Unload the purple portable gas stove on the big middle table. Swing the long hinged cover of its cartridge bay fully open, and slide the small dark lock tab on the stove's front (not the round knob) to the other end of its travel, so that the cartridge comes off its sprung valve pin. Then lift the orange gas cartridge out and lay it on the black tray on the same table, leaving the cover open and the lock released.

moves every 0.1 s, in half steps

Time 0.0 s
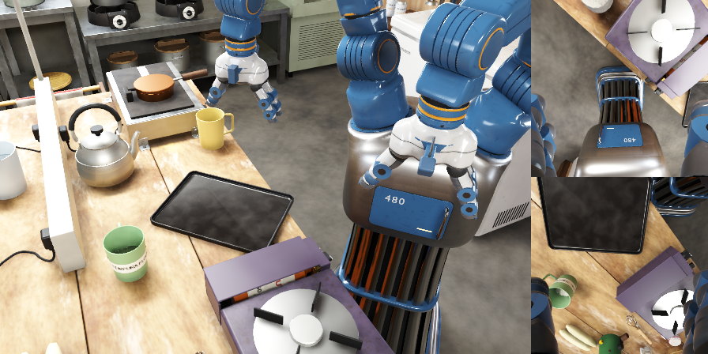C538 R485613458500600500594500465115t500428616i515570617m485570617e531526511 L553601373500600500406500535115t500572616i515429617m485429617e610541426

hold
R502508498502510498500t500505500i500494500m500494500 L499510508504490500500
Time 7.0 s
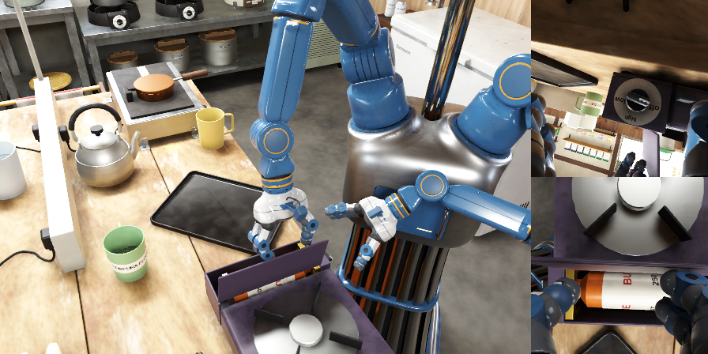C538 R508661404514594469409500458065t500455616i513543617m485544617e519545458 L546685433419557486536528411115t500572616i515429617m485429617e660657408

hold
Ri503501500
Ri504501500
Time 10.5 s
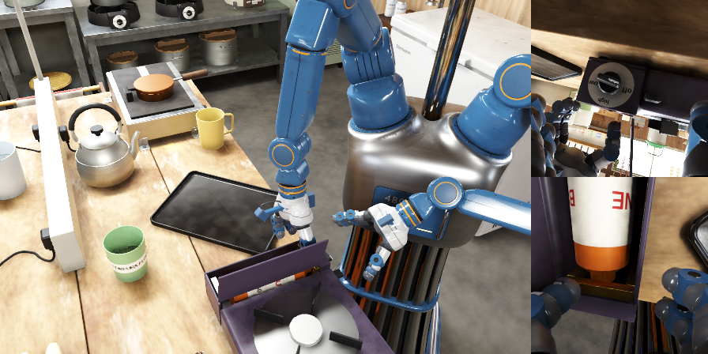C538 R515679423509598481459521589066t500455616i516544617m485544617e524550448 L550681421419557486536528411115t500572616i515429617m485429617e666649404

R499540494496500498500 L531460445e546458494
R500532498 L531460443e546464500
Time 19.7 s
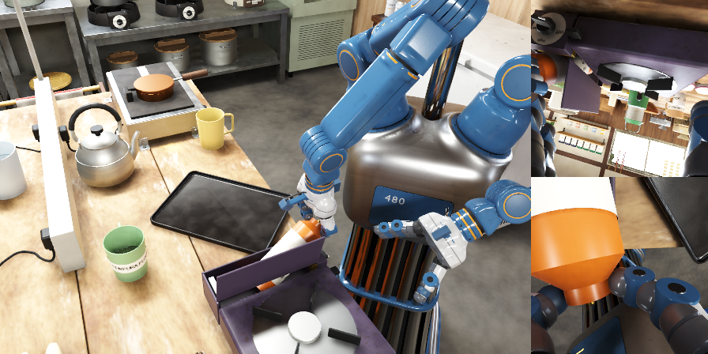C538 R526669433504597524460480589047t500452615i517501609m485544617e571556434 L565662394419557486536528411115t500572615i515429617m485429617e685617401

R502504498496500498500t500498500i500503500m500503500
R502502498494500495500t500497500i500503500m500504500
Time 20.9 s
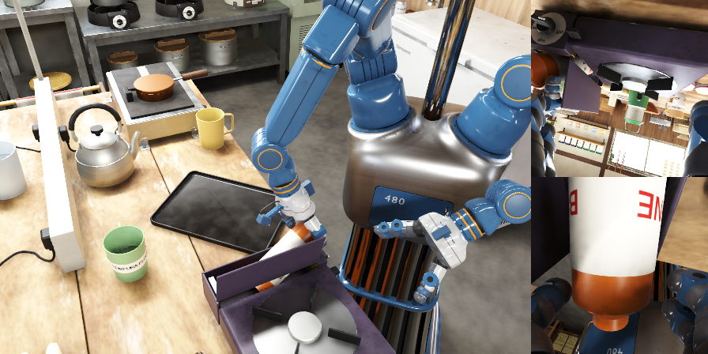C538 R520672425539592496455523586078t500448616i515549618m485550617e536554438 L565662394419557486536528411115t500572615i515429617m485429617e685617401

R479520488496504498500
R481516488498502500500
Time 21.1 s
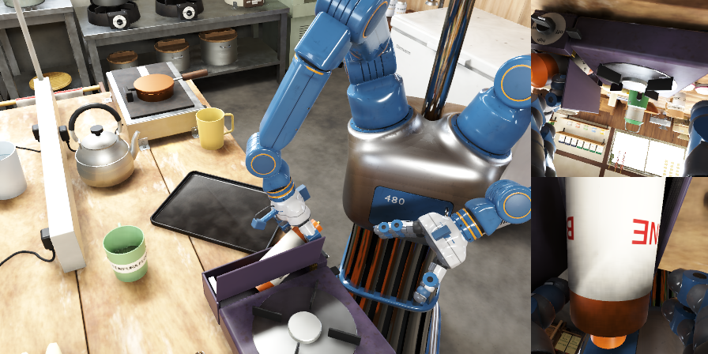C538 R518674424539592495456524587078t500449616i515549618m485550617e533556438 L565662394419557486536528411115t500572615i515429617m485429617e685617400

R481516490498502500500
R481516492
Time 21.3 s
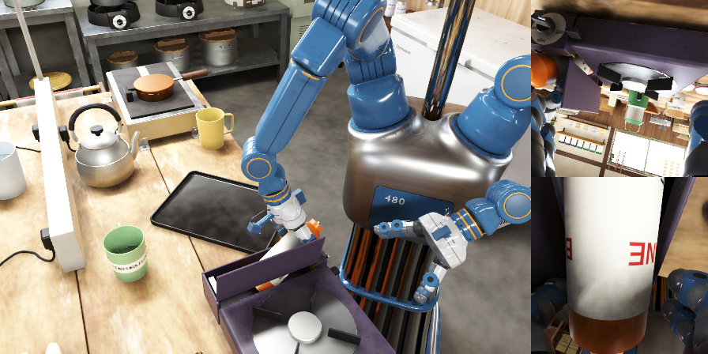C538 R516676423539592494456524587078t500449616i515549618m485550617e532558437 L565662394419557486536528411115t500572615i515429617m485429617e685617400

R487510493
hold
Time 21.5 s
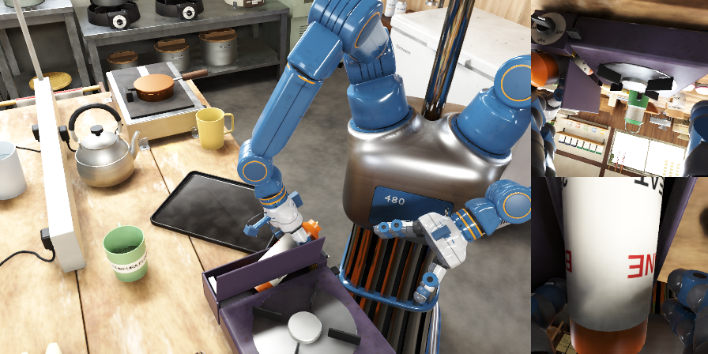C538 R515677422540592494456525587077t500449616i515549618m485550617e530560436 L565662394419557486536528411115t500572615i515429617m485429617e685617401

hold
Rt500503500i500498500m500497500
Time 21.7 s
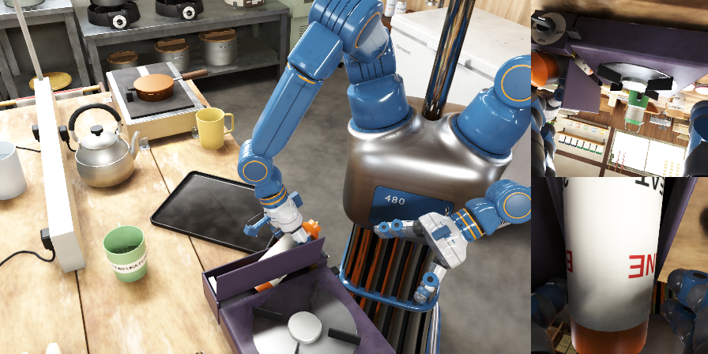C538 R515677422539592494457525587077t500450616i515549618m485550617e530560436 L565662394419557486536528411115t500572615i515429617m485429617e685617401

R504498498t500505500i500496500m500495500
R504498496t500501500
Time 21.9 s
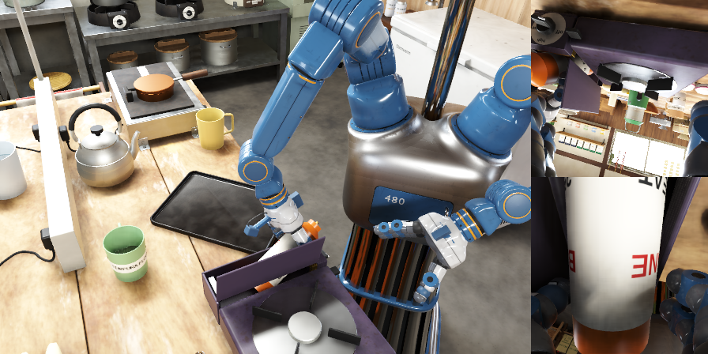C538 R515677422540592494457525587072t500452616i515547618m485547617e531560436 L565662394419557486536528411115t500572615i515429617m485429617e685617401

Rt500499500i500495500m500495500
Ri500495500m500495500
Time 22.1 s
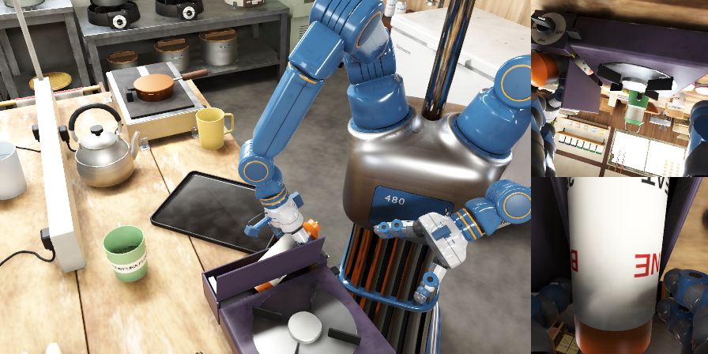C538 R515677421539592494457525587070t500453616i515545618m485545617e531560436 L565662394419557486536528411115t500572615i515429617m485429617e685617400

Ri500495500m500495500
Ri500495500m500495500
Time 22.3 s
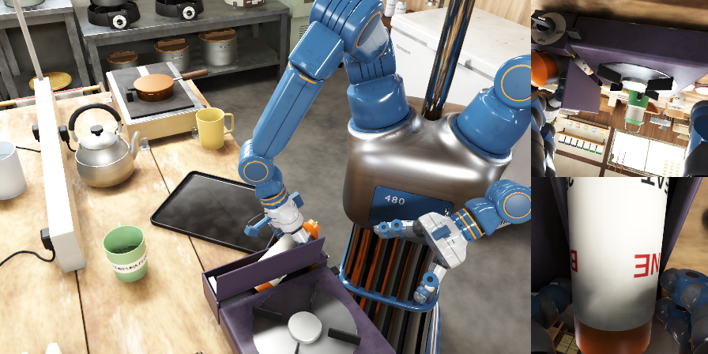C538 R515677421540592494457525587067t500453616i515542618m485542617e531560436 L565662394419557486536528411115t500572615i515429617m485429617e685617400

Ri500495500m500495500
Ri500495500m500495500
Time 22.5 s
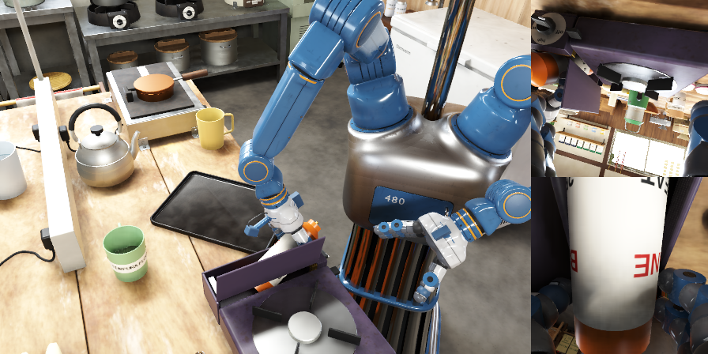C538 R515677422539592494457525587065t500453616i515540618m485540618e531560436 L565662394419557486536528411115t500572615i515429617m485429617e685617400

Ri500494500m500495500
R502500498m500495500
Ri501494500m500500499
Rt500509499i501493498m500494498
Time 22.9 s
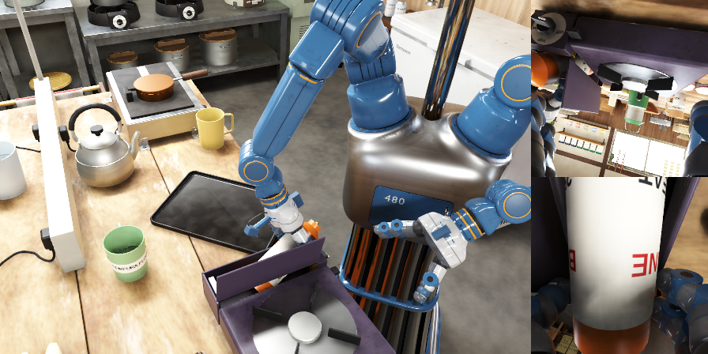C538 R515677422539592494457524587064t500452616i515539618m485537618e531560436 L565662394419557486536528411115t500572615i515429617m485429617e685617401

R502500498498500498500t500518497i501486496m500488496
Rt500525494i501480493m500482494
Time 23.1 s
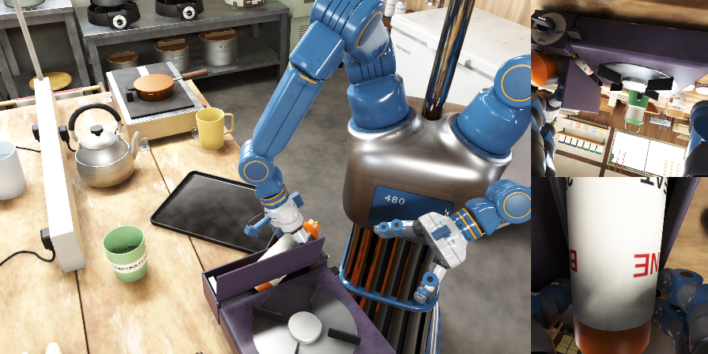C538 R515677422539592494457524587060t500455615i515539618m485537617e531560436 L565662394419557486536528411115t500572615i515429617m485429617e685617401

Rm500481494
Rt500521494i501478492m501478493
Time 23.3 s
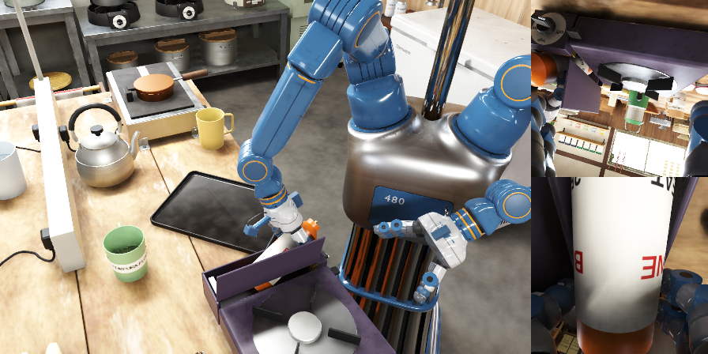C538 R515677422540592494457525587058t500458615i514538618m484538617e530560436 L565662394419557486536528411115t500572615i515429617m485429617e685617400

Rt500520495m501477493
hold
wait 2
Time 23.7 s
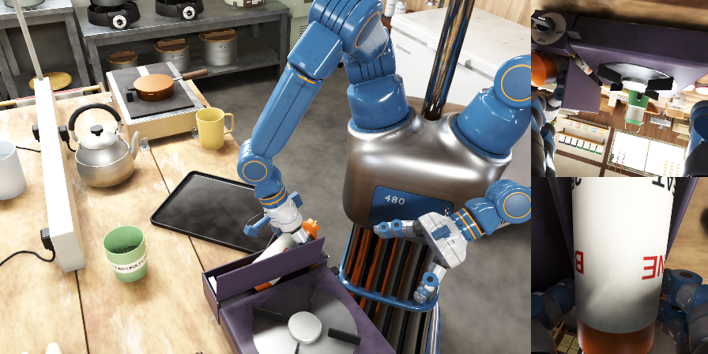C538 R515677422540592494457525587057t500458615i514538618m484538617e530560436 L565662394419557486536528411115t500572615i515429617m485429617e685617400

R504484496
R502470498
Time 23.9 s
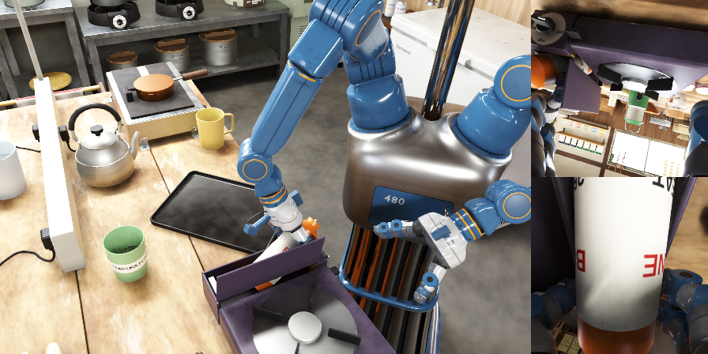C538 R515675421540591494457525587057t500458615i514537617m484538617e531559436 L565662394419557486536528411115t500572615i515429617m485429617e685617400

R498458498
R494454504
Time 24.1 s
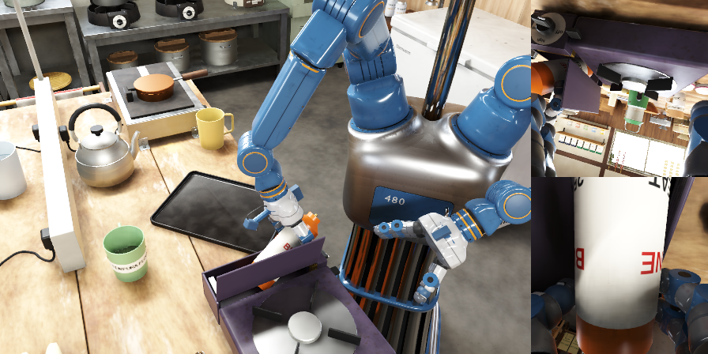C538 R514670421540591493457525587057t500458615i515537617m484538617e532556438 L565662393419557486535528411115t500572615i515429617m485429617e685617400

R493444515
R492436521e519456531
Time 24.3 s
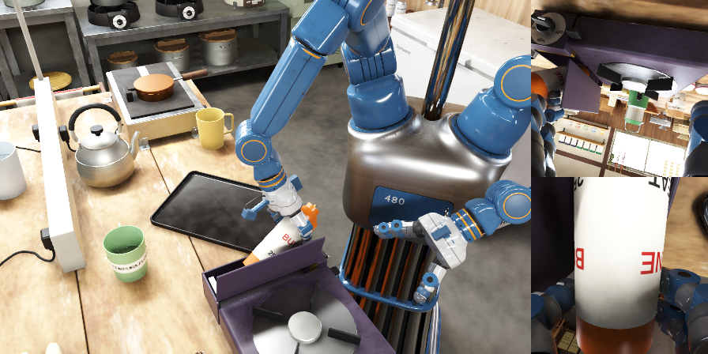C538 R513664423540591493457525587057t500458615i515537617m484538617e533552441 L565662394419557486536528411115t500572615i515429617m485429617e685617400

R492432523
R494438523
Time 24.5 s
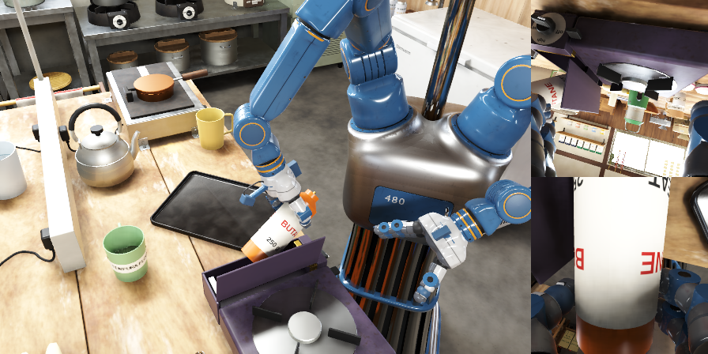C538 R513657426540591493457525587057t500458615i515537617m484538617e535547445 L565662394419557486535528411115t500572615i515429617m485429617e685617401

R495462516
R499486506
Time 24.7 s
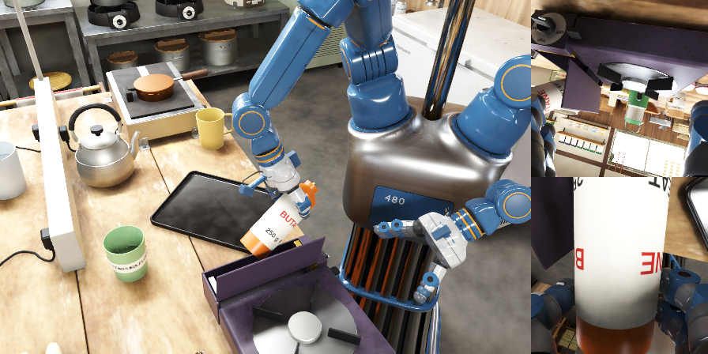C538 R512654427540591493457525587057t500458615i515537617m484538617e536544448 L565662394419557486535528411115t500572615i515429617m485429617e685617400

hold
Ri500480493m503478492
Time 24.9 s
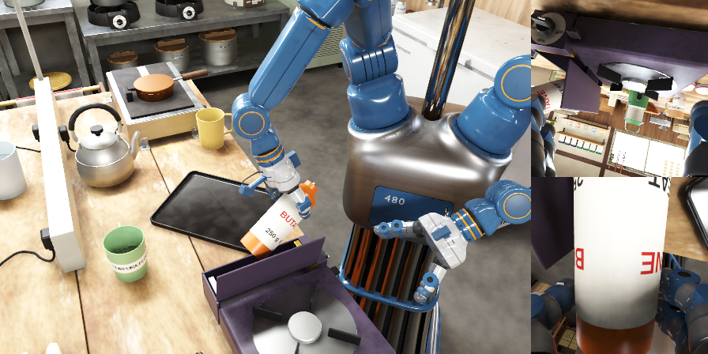C538 R513654427540591493457525587057t500458615i515537617m484538617e536544448 L565662393419557486536528411115t500572615i515429617m485429617e685617401

R496498504500500502500
R480496522502504504500
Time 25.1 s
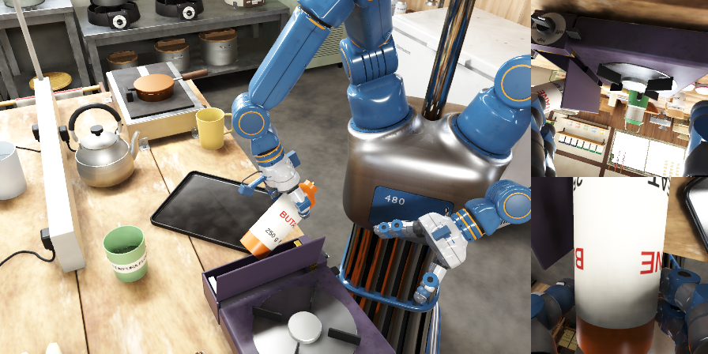C538 R512654428540592494457525587057t500458615i515536617m484538617e536544448 L565662394419557486536528411115t500572615i515429617m485429617e685617401

R461496539504508504500
R443498559506510505500
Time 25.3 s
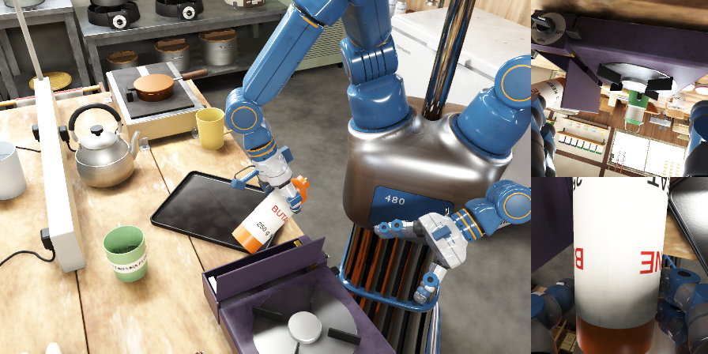C538 R507654433538592494460522589057t500458615i515536617m484538617e534544449 L565662394419557486535528411115t500572615i515429617m485429617e685617401

R432498574509512507500
R427500581511514507500
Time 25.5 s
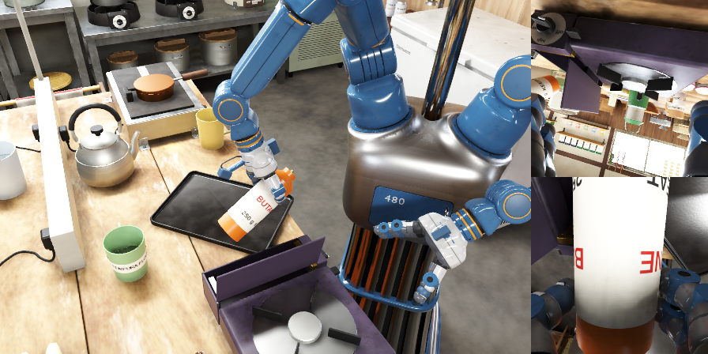C538 R499654441536593496464518591057t500458615i515536617m484538617e531544450 L565662394419557486535528411115t500572615i515429617m485429617e685617401

R426504579511516507500
R426512577511516509500e460524499
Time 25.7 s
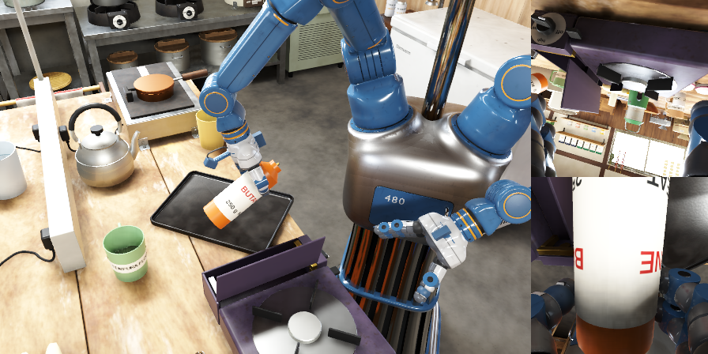C538 R491655450533594498469513594057t500458615i515536617m484538617e526546451 L565662394419557486536528411115t500572615i515429617m485429617e685617401

R428522576511514509500
R432534574511512507500
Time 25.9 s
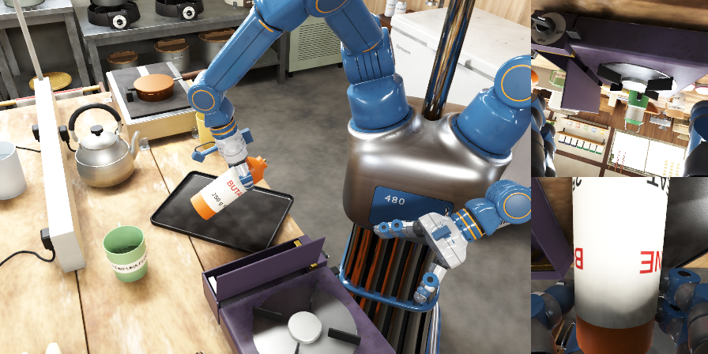C538 R483658458531595500474508596057t500458615i515536617m484538617e521549451 L565662394419557486536528411115t500572615i515429617m485429617e685617401

R434544572509512507500
R436550568509512507500
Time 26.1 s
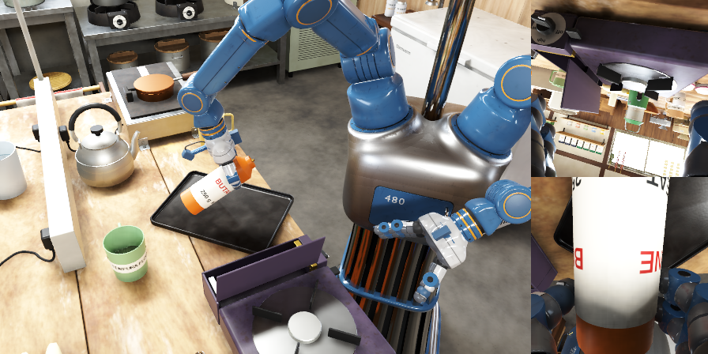C538 R476664466529596502478505597057t500458615i515536617m485538617e514554451 L565662394419557486536528411115t500572615i515429617m485429617e685617401

R441550563509512509500
R462552545505508510500
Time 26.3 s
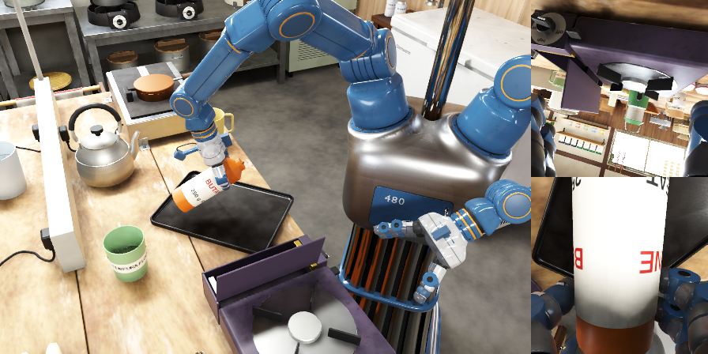C538 R470670472526596504482501598057t500458615i515536617m485538617e508560451 L565662394419557486536528411115t500572615i515429617m485429617e685617401

R484554527501504512500
R503554512499502516500
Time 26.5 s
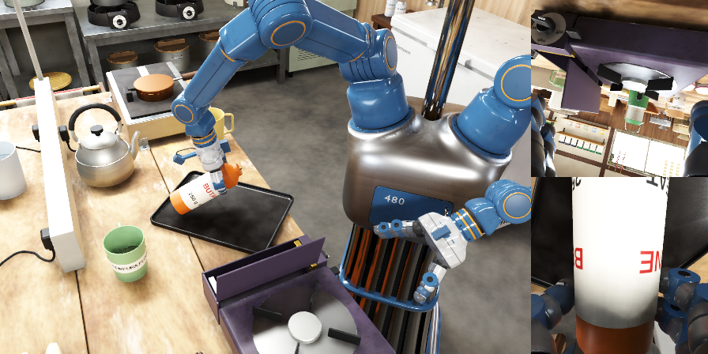C538 R469676474522597504483500599057t500458615i515536617m485538617e504564452 L565662394419557486536528411115t500572615i515429617m485429617e685617400

R512548505496502520500e494508501
R520544502494500527500e493490517
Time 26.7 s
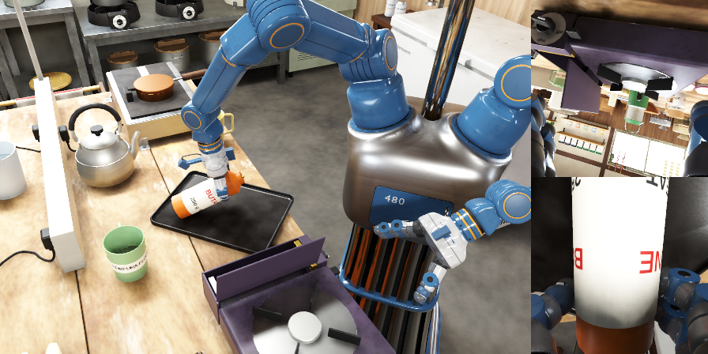C538 R471682475514599502484500599057t500458615i515536617m485538617e503565452 L565662394419557486536528411115t500572615i515429617m485429617e685617401

R522538504495500533500e485474541
R518526502494500527500e478474552
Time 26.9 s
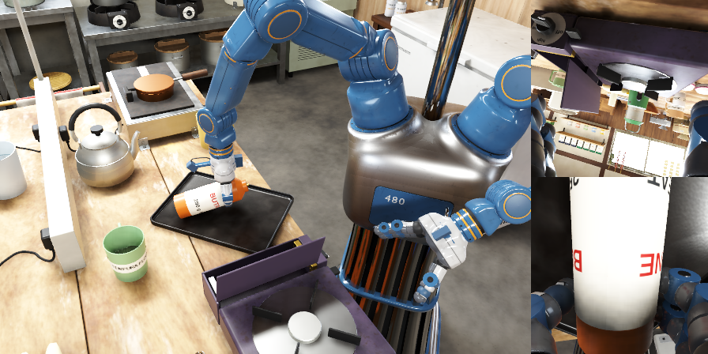C538 R473686475503600500484500599057t500458615i515536617m485538617e502563456 L565662394419557486535528411115t500572615i515429617m485429617e685617401

R512516503498500518500e478482550
R508514499497500514500e481490540
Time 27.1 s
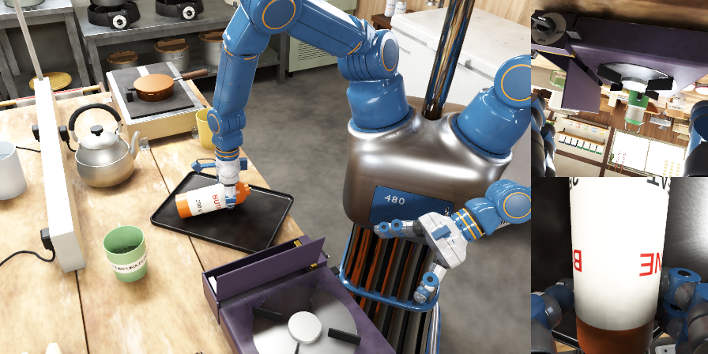C538 R474688475496600499484500599057t500458615i515536617m485538617e499561461 L565662394419557486535528411115t500572615i515429617m485429617e685617401

R508512499497500512500
R512514503497500512500e492508505
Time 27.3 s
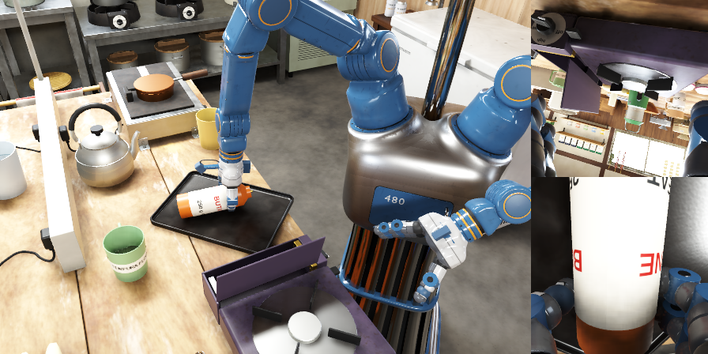C538 R475689475492600498484501599057t500458615i515536617m485538617e498560464 L565662394419557486536528411115t500572615i515429617m485429617e685617400

R514520505497500514500t500521494i498481494e515532444
R510522503498498518500e536554403
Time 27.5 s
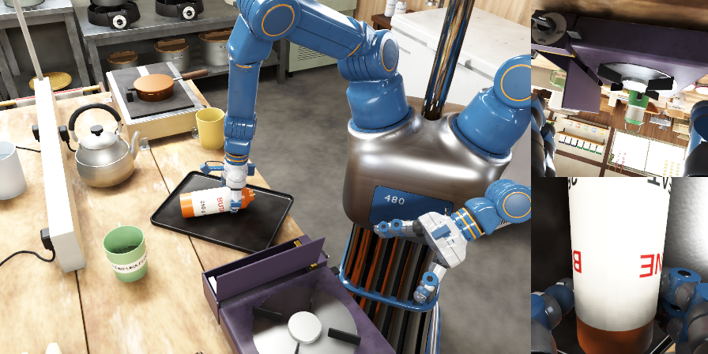C538 R477692476486599497484501599057t500458615i515536617m485538617e499563459 L565662394419557486536528411115t500572615i515429617m485429617e685617400

R504516502500498518500e535552417
R502512502499500514500e524538448
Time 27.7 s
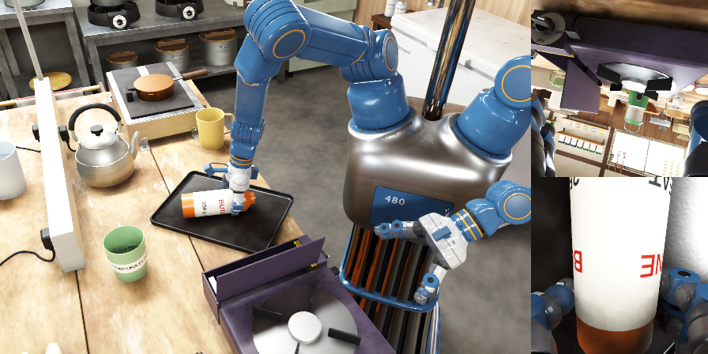C538 R477694476480598497484500599057t500458615i515536617m485538617e503569450 L565662393419557486536528411115t500572615i515429617m485429617e685617400

R500508502499500508500e514528471
R500508502498500504500e508522479
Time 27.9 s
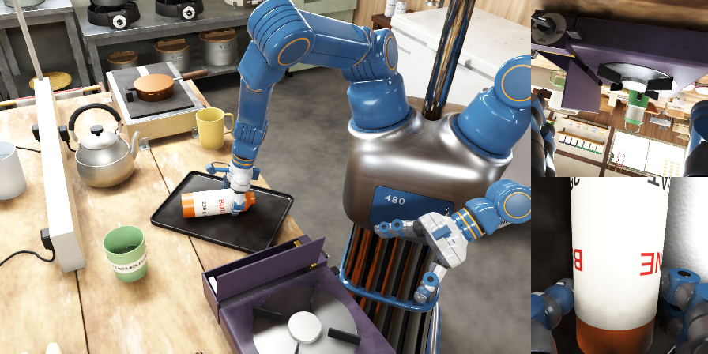C538 R477694476477597496484500599057t500458615i515536617m485537617e504572447 L565662394419557486535528411115t500572615i515429617m485429617e685617400

R500508500e505516486
Re501510494
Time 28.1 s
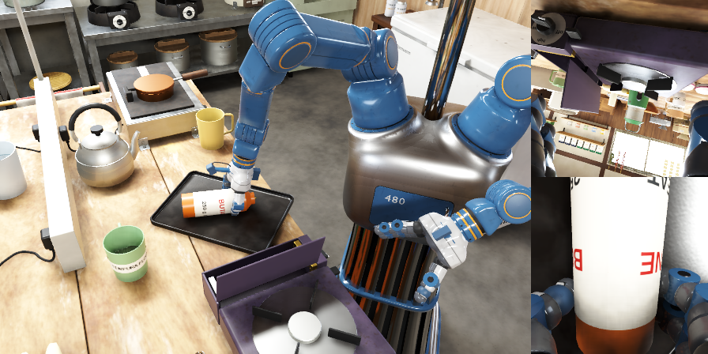C538 R477694476477597496484500599057t500458615i515536617m485537617e505573445 L565662394419557486536528411115t500572615i515429617m485429617e685617401

hold
hold
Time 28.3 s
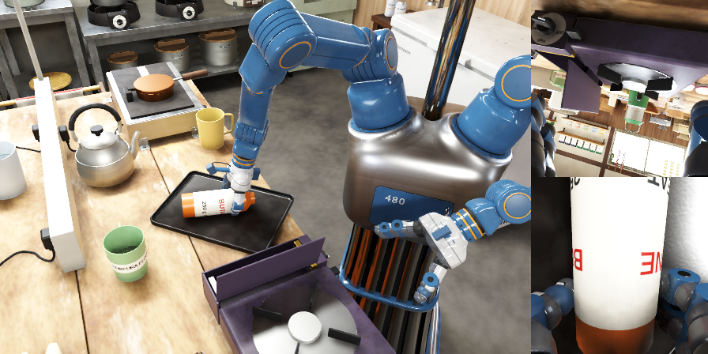C538 R477694476477597496484501599057t500458615i515536617m485537617e505573446 L565662394419557486536528411115t500572615i515429617m485429617e685617401

R500500500500500500500
hold
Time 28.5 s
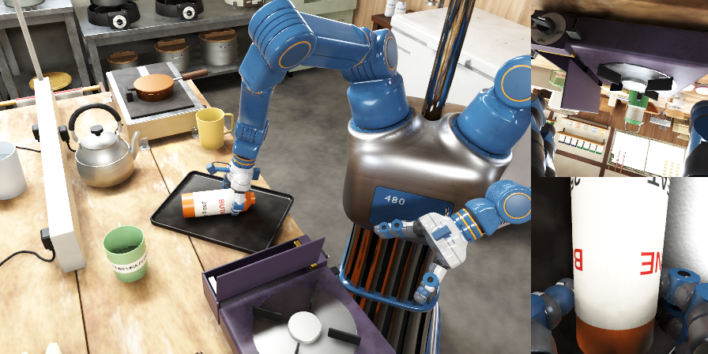C538 R477694476477597495484501599057t500458615i515536617m485537617e505572446 L565662394419557486536528411115t500572615i515429617m485429617e685617400

hold
hold
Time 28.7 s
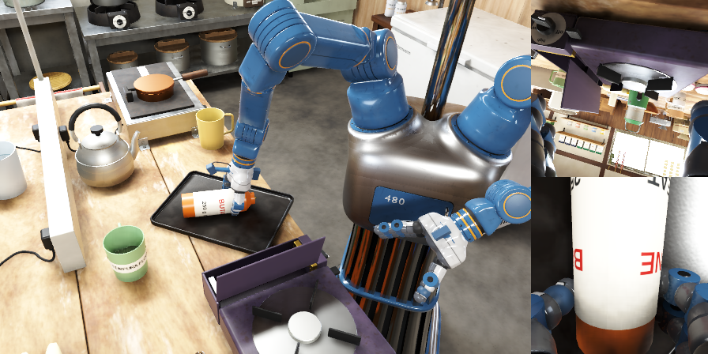C538 R477694476477597495484501599057t500458615i515536617m485537617e505572446 L565662394419557486536528411115t500572615i515429617m485429617e685617400

R500498500
hold
hold
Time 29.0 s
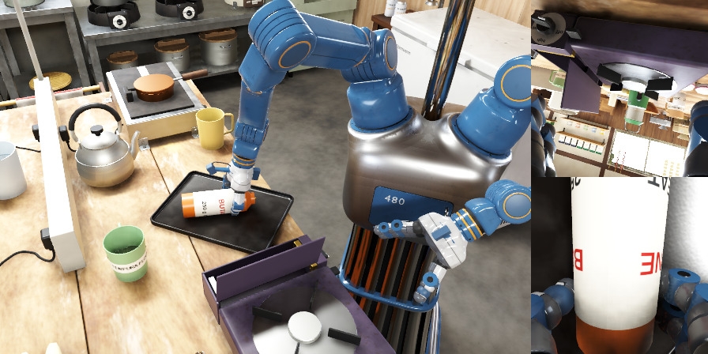C538 R477694476477597496484501599057t500458615i515536617m485537617e505572446 L565662394419557486536528411115t500572615i515429617m485429617e685617400

hold
R500500500t500519495i498482494m502480494
R500502500t500509499i499492498m501491498
R500506500t500499500i500500501m500499500
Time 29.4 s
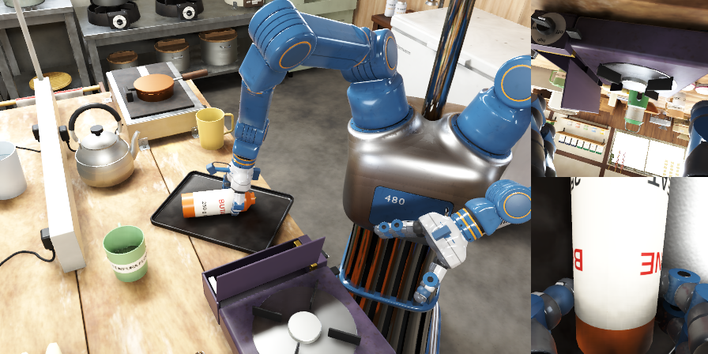C538 R477694476477597496484501599058t500457615i515536617m485538617e505572445 L565662394419557486536528411115t500572615i515429617m485429617e685617400

R500508500502500500500t500499500i500501500m500501500
Rt500499500i500502500m500502500 L500500500
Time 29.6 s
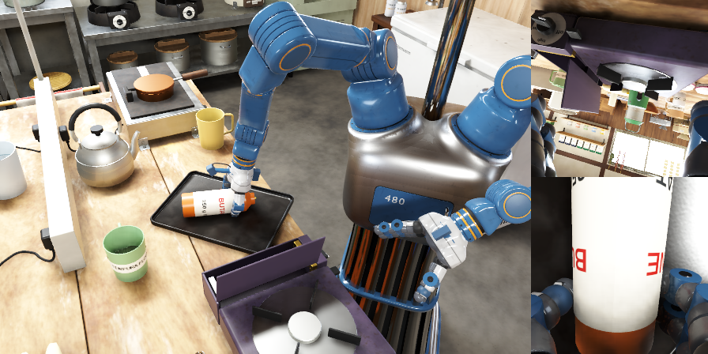C538 R477695476477597496484500599060t500456615i515538618m484539617e505573445 L565662394419557486536528411115t500572615i515429617m485429617e685617400

Rt500498500i500502499m500502500
Rt500496500i500503500m500504500
